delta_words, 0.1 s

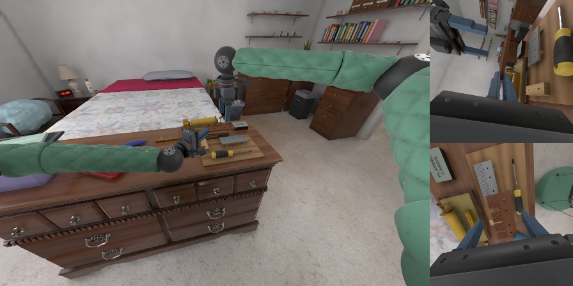R 42 269 592, 0 100 0, 24 0 -97, 82. L -42 330 538, 52 0 86, 0 100 0, 8. Base. Head -6 35. Camera 461, 0 58 81, 100 0 0

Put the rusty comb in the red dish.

R right 1 down 9 near 1 L up 1 tipaway 0 close 7
